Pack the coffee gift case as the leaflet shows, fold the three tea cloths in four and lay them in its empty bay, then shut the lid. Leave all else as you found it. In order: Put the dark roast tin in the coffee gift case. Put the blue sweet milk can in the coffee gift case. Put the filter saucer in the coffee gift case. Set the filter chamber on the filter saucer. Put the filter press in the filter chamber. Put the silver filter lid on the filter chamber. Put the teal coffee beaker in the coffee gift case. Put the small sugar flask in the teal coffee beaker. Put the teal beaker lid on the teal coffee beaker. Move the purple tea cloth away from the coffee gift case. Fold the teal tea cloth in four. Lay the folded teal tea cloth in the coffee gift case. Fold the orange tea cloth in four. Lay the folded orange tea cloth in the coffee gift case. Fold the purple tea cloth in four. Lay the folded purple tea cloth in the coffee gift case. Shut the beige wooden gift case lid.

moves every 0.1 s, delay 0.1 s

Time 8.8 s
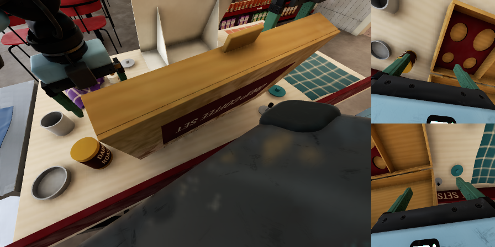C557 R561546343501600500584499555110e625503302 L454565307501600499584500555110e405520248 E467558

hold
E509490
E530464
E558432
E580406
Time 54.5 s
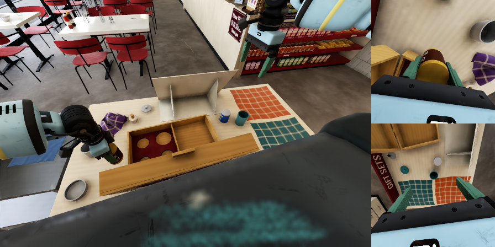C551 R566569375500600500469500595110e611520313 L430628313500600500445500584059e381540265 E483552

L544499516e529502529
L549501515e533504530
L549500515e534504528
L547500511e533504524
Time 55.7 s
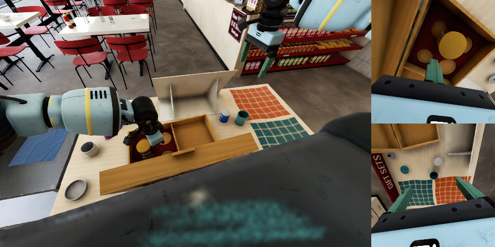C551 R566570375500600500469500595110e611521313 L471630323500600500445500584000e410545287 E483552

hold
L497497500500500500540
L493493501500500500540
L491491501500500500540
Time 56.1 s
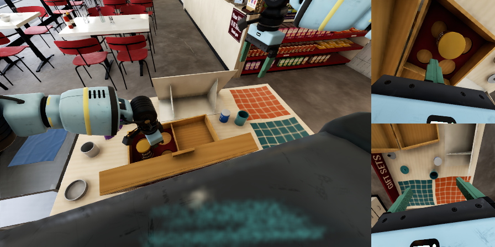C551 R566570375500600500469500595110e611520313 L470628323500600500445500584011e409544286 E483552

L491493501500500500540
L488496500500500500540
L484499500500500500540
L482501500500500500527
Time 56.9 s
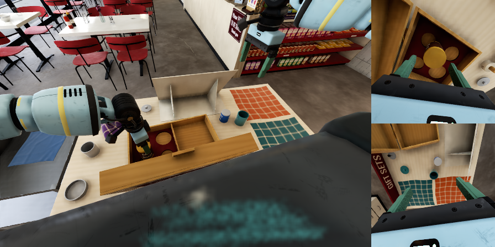C551 R566570375500600500469500595110e611521313 L457627323500600501445500584082e399542281 E483552

hold
L500500500
hold
L500502500
L500515500
L501529500
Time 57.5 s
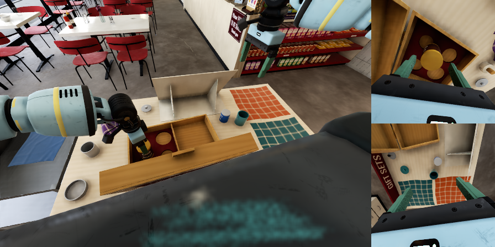C551 R566570375500600500469500595110e611520313 L456630324500600501445500584082e399544281 E483552

L501535500
L502532501
L501520500
hold
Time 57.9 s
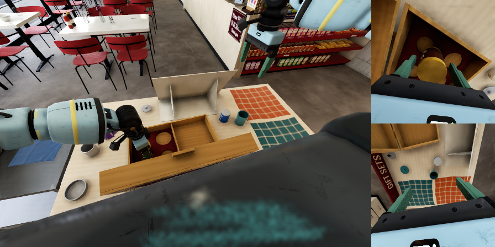C551 R566570375500600500469500595110e611520313 L456642323500600500445500583082e402552282 E483552

hold
L500500500500500500460
L500500500500500500460
L500500500500500500460
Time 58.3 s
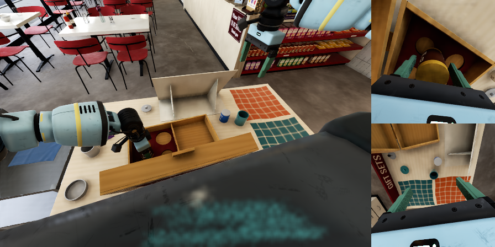C551 R566570375500600500469500595110e611521313 L456643323500600500445500583068e402552282 E483552

L500500500500500500460
L500500500500500500490
L500500500500500500490
L500500500500500500490
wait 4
L500497500
L499495500
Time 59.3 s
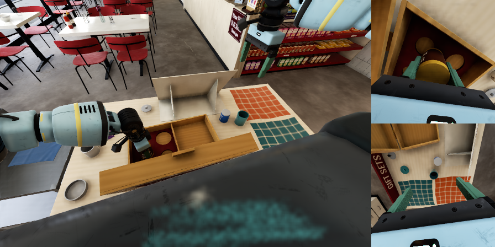C551 R566570375500600500469500595110e611521313 L456643323500600500445500583059e401552282 E483552

L500494500
L500494500
hold
L500498500
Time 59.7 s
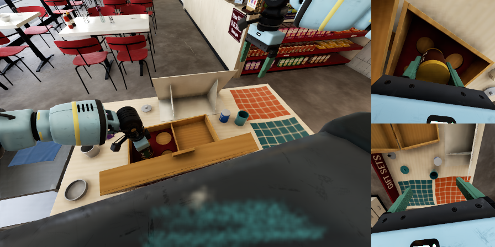C551 R566570375500600500469500595110e611520313 L456640323500600500445500584059e401550282 E483552

hold
hold
L507500500e506497504
L513500499
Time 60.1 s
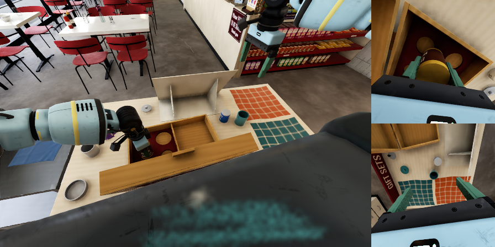C551 R566570375500600500469500595110e611521313 L457640323501600500445500583059e402550282 E483552

L516499499
L516499499
L516500499
L516500499
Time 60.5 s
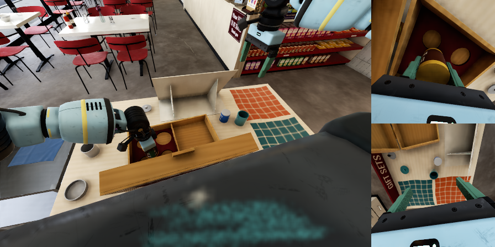C551 R566569375500600500469500595110e611520313 L465640323500600500445500583059e407550285 E483552

L517500499
L516500499
L516499499
L516499499
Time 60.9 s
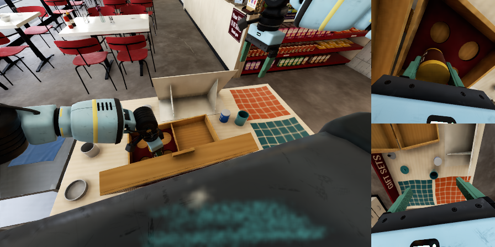C551 R566570375500600500469500595110e611520313 L471640322500600500445500584059e411551287 E483552

L516500499
L516500499
L516500499
L515499499
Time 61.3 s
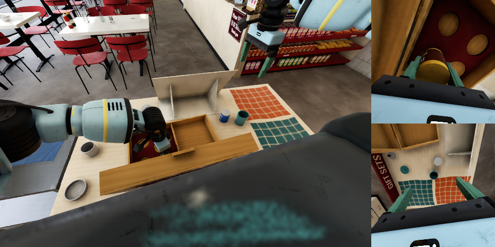C551 R566570375500600500469500595110e611520313 L478640322500600500445500583059e417552289 E483552

L509499499
hold
L500500500
hold
L500500500
L501503499
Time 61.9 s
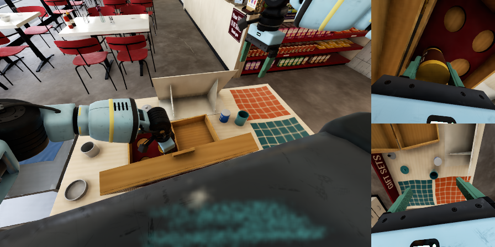C551 R566570375500600500469500595110e611520313 L481640322500600500445500584059e418552289 E483552

L501506499
L501507499
L500506500
L500506500
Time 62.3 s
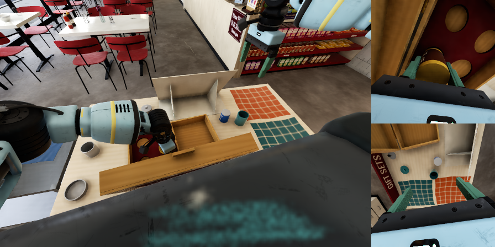C551 R566570375500600500469500595110e611520313 L481643321500600500445500583059e419554289 E483552

L500505500
L500503500
hold
L500500500
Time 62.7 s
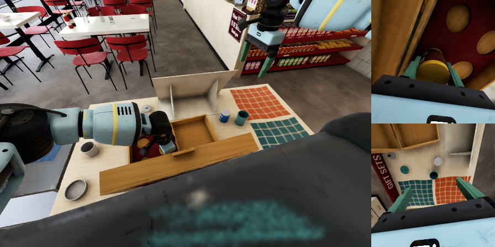C551 R566570375500600500469500595110e611521313 L481644321500600500445500584059e419555289 E483552

hold
L500500500500500500515
hold
hold
hold
